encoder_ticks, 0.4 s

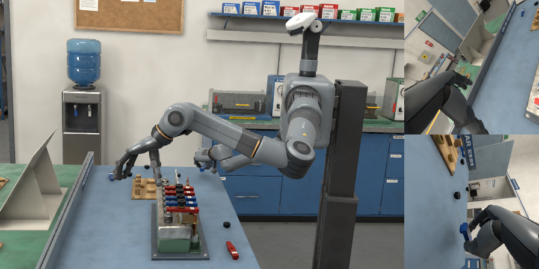R joints -4 33 -39 105 -41 -90 51, 453 -329 56, -4 -72 -70, 94 -26 21, 7, tips 16 29 123, 25 62 125, 6 44 69, -13 41 61. L joints 2 66 16 101 67 -72 -14, 542 540 269, 5 16 -99, -96 26 -1, 96, tips 17 13 122, 29 -106 123, 6 -107 125, -18 -107 121. Torso joints 768. Base. Camera 222 1826 719, 11 -97 -23, -99 -13 5
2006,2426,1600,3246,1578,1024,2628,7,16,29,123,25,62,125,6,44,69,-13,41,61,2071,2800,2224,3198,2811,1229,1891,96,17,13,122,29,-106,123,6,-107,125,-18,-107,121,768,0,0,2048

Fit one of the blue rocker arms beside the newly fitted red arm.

2023,2446,1511,3347,1552,1049,2551,0,17,38,121,24,53,123,6,44,66,-13,42,57,2071,2800,2224,3198,2811,1230,1891,96,17,13,122,29,-106,123,6,-107,125,-18,-107,121,769,0,0,2048
